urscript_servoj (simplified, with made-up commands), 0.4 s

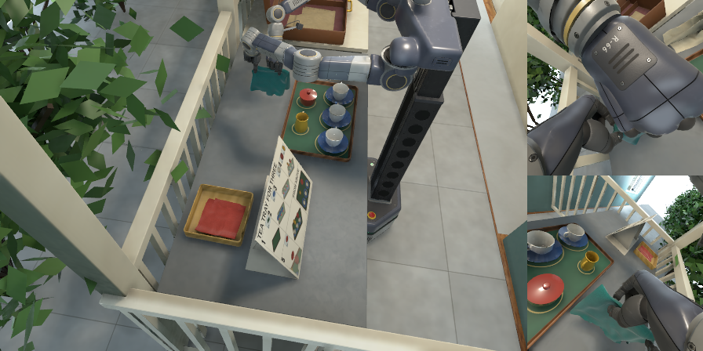R joints 24 96 -110 68 139 -60 -72, 513 -44 194, -2 -2 -100, -17 99 -2, 0, tips 15 40 123, 16 55 125, 7 45 63, -10 43 56, -22 42 51. L joints 2 90 -105 39 126 -59 -55, 620 -43 192, 3 11 -99, -15 98 10, 0, tips 16 -39 123, 17 -54 124, 7 -45 62, -10 -43 56, -22 -42 51. Torso joints 635. Base. Camera 346 1266 1270, 10 -56 -82, -98 -18 0
right: servoj([0.4217, 1.6709, -1.9155, 1.1944, 2.4222, -1.0388, -1.2650])
right: rq_move(255)
right: set_thumb([0.015, 0.040, 0.123])
right: set_index([0.016, 0.055, 0.125])
right: set_middle([0.007, 0.045, 0.063])
right: set_ring([-0.010, 0.043, 0.056])
right: set_little([-0.022, 0.042, 0.051])
left: servoj([0.0366, 1.5793, -1.8347, 0.6727, 2.2035, -1.0287, -0.9646])
left: rq_move(255)
left: set_thumb([0.016, -0.039, 0.123])
left: set_index([0.017, -0.054, 0.124])
left: set_middle([0.007, -0.045, 0.062])
left: set_ring([-0.010, -0.043, 0.056])
left: set_little([-0.022, -0.042, 0.051])
set_torso([0.635])
set_base([0.000, 0.000, 0.0000])

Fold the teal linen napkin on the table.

right: servoj([0.4151, 1.6727, -1.9169, 1.1932, 2.4212, -1.0375, -1.2594])
right: rq_move(254)
right: set_thumb([0.016, 0.048, 0.121])
right: set_index([0.017, 0.048, 0.122])
right: set_little([-0.021, 0.042, 0.051])
left: servoj([0.0443, 1.5791, -1.8330, 0.6786, 2.2046, -1.0276, -0.9673])
left: rq_move(253)
left: set_thumb([0.016, -0.045, 0.121])
left: set_index([0.018, -0.048, 0.122])
left: set_middle([0.007, -0.045, 0.063])
left: set_ring([-0.010, -0.043, 0.055])
left: set_little([-0.021, -0.042, 0.051])
set_base([0.000, -0.033, 0.0015])
